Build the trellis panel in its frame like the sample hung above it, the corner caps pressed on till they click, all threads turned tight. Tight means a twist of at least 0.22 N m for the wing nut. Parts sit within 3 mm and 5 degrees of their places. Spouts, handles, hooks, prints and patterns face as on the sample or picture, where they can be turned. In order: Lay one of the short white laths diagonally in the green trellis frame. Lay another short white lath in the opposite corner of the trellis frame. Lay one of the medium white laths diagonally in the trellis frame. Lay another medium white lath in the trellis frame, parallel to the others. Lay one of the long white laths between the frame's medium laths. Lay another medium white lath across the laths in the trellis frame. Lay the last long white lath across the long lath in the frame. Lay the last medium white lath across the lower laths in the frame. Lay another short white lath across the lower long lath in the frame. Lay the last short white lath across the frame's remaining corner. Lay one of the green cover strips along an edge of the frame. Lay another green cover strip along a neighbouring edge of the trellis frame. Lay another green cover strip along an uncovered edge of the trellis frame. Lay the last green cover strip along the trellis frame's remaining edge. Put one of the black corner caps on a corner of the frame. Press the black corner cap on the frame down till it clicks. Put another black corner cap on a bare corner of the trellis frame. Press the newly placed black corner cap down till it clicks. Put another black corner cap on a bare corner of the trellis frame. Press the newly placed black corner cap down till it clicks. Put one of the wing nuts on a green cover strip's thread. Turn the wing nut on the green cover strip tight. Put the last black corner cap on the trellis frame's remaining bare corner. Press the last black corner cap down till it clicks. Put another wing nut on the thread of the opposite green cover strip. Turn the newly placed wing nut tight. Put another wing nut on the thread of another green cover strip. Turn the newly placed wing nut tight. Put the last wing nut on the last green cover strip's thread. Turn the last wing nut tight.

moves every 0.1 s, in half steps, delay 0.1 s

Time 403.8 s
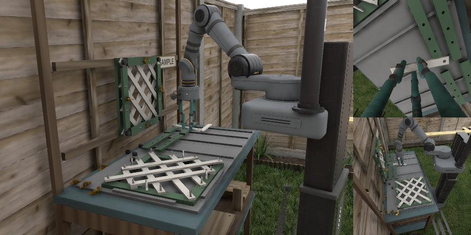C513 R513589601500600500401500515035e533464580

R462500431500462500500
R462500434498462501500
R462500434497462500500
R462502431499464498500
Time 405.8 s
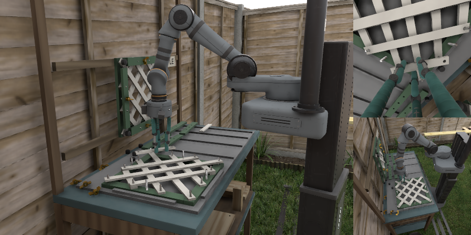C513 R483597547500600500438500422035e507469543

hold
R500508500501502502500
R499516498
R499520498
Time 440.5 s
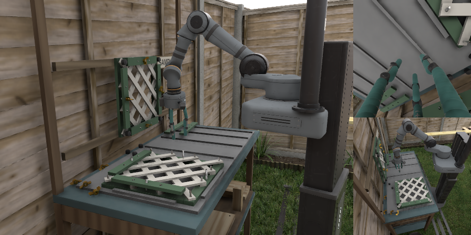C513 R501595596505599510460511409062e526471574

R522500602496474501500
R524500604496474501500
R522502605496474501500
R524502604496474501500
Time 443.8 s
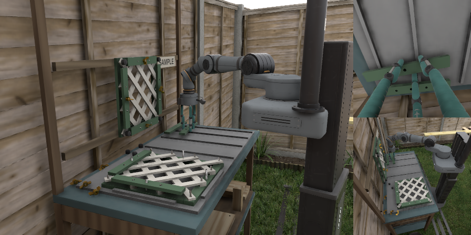C513 R517607667500600500519500402050e546516618

R500500500500500500490
hold
hold
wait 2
R500488500
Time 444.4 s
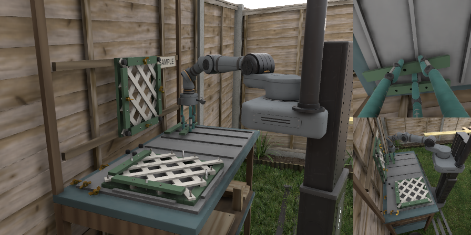C513 R517607667500600500519500402049e546516618

R500472500
R500446497
R500428490
R502424469
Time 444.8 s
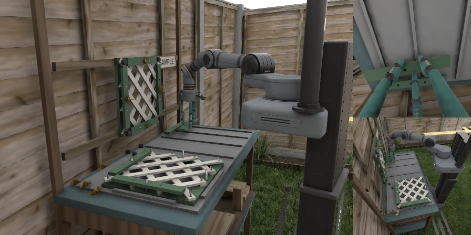C513 R517599666500600500519500402049e546510618

R503436443
R504460418500502500500
R506484399
R508496393
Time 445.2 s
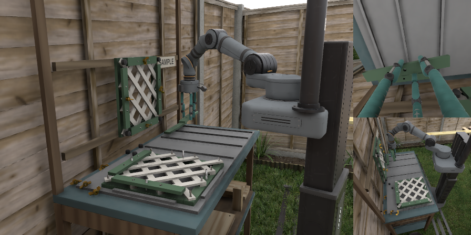C513 R517588653499600502518502402049e547487612

R509500390496502498500
R509502390
R507502391
R507502391
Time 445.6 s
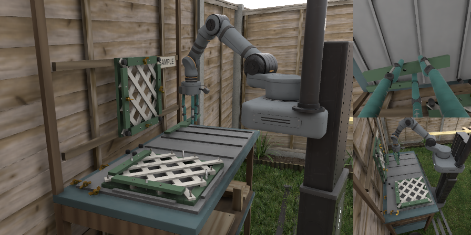C513 R519587629499600501517501402049e547472600

R506502392497502500500
R507500394
R507500394
R506500392498502497500
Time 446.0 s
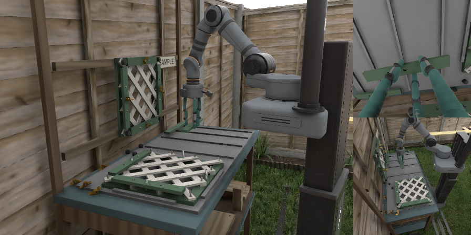C513 R520587606499600501517501401049e545464588

R506500392
R506500392
R505500395497502500500
R505500395e487490438
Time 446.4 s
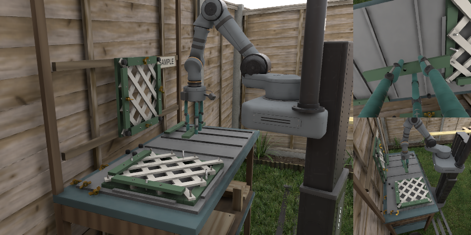C513 R521587582500600501515501401049e541459575

R505500395e495496435
R507500394e502498432
R507500394498502501500e508500430
R505500395e511502430
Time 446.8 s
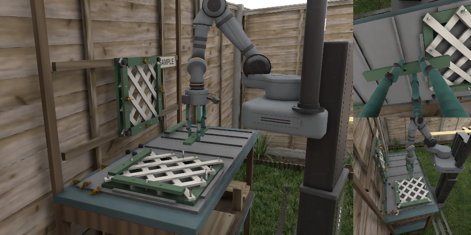C513 R522587559500600501515501401049e538457560

R507500394497502500500e512506432
R506502392e520508436
R504500390497502500500e521510438
R506500392e513510433
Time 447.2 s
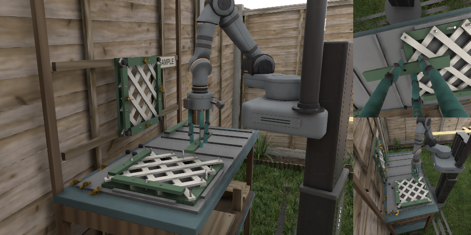C513 R524588536500600501513501401049e541458544

R504500390499502498500e504506430
R503500392
R503500392497502500500
R506500392
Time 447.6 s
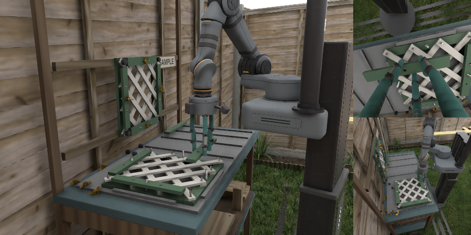C513 R525588512500600501512501401049e543459528

R506502399
R504516423
R502528449
R501528477
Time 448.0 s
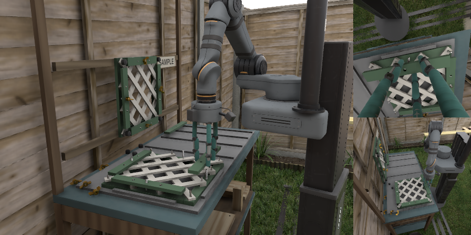C513 R526590493500600501511501401049e542462514

R499524496
R500514500
R500504500
hold
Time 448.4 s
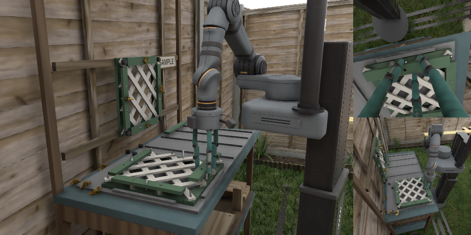C513 R526594491500600500511500401049e540466510

hold
R500506503502502499500
R500512503
R501514502
R501514502
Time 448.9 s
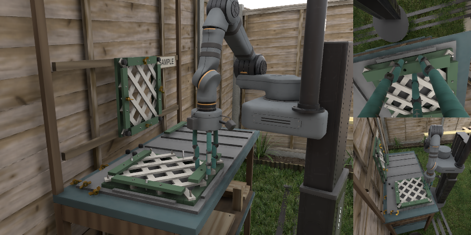C513 R526596491501600501510500401049e539467509

R500518500
R500522500
R500522500
R500518500500500500513
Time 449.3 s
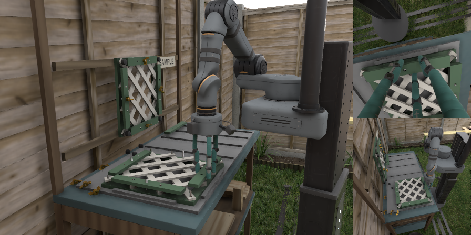C513 R526600491501600501511500401049e538470507

hold
hold
hold
hold
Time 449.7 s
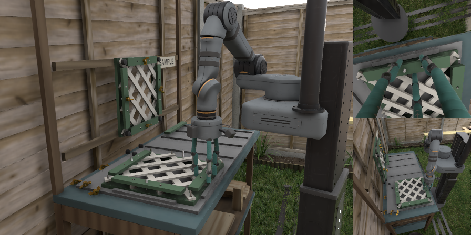C513 R526602491501600501511500401062e537472506

hold
R501488502
R499472506
R495454521
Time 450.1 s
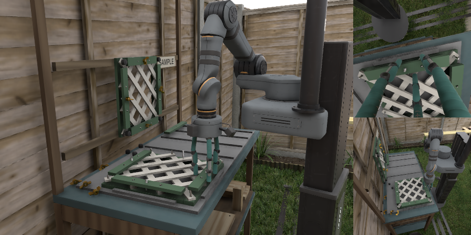C513 R526600492501600501511500401062e538471507

R492444543
R486460572
R482482595
R479494607
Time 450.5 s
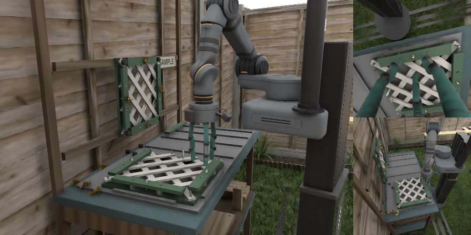C513 R524591504501600500511500401062e540463517

R479498607
R480498609501500502503
R480498606
R482498607
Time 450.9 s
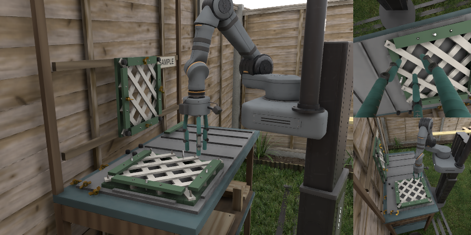C513 R519590527500600500511500401065e539461534

R482498607
R483500609
R487500608
R490500609
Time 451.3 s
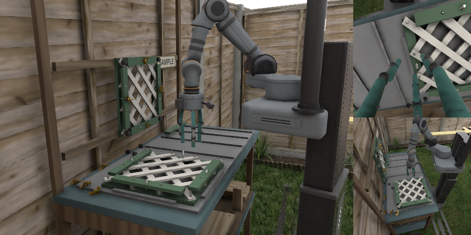C513 R516590551500600499511499401065e538461551

R490500609504498502500
R494500608
R497500608501500502500
R498502610
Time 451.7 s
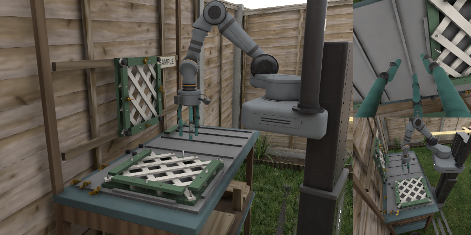C513 R514590574500600500512500401065e541463567

R503504609502500503500
R504502608
R506502607504500502500
R507504609
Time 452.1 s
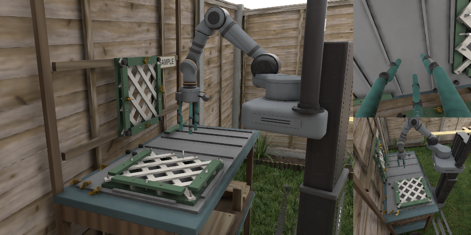C513 R515590599498600500512500401065e545467582

R509504607
R510504609502500503500
R509504607
R503504606504500505500
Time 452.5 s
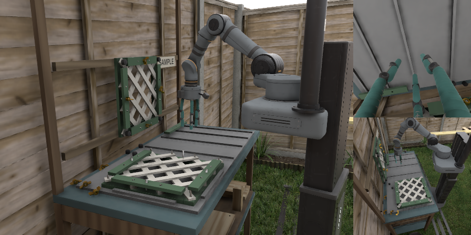C513 R517591623497600501512501401065e549472595

R493506606505500506500
R476508604506500508500
R457510598507500510500
R441512590508500511500
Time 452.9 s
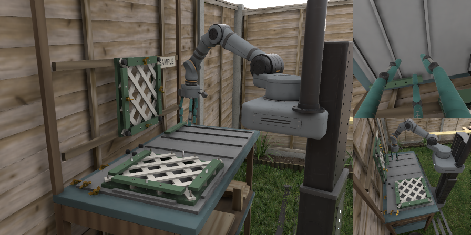C513 R514593646492600503512504401065e551481607

R432516584508500514500
R433520571508500514500
R442522560507500513500
R461526535
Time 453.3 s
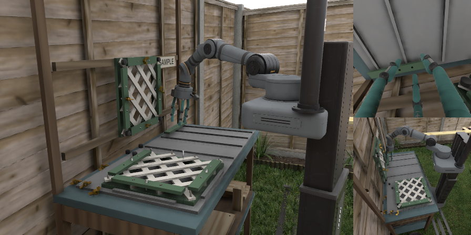C513 R501596663483598506511508401065e546498614

R482526513
R491516501
hold
R497502500
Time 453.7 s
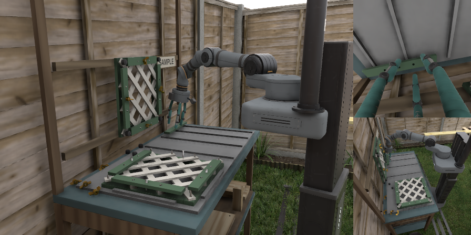C513 R497601666481598508511510401065e544507616

hold
hold
hold
R499506498
R496514498
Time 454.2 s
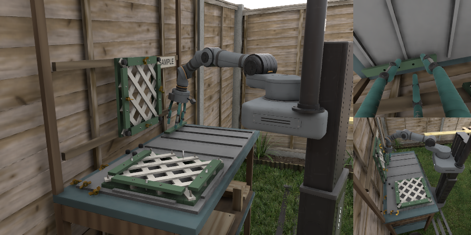C513 R497601666481598508511510401065e544507616

R494524499
R494528502
R494524502
R497518502
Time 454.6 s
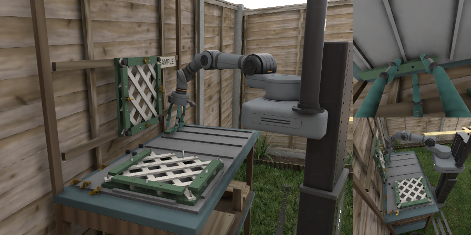C513 R496605666481598508511510401065e542511616

R498510501
hold
hold
R500500500500500500460
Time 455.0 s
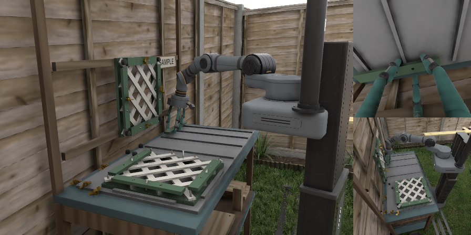C513 R496608666481598508511510401065e542514616

R500500500500500500460
R500500500500500500460
R500500500500500500460
R498500497500500500460
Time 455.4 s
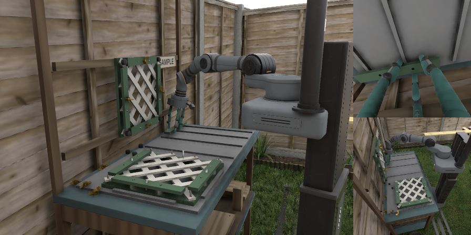C513 R496608666481598508511510401053e542514616

R498500497500500500490
R498500497498500501490
R498500497498500501490
hold
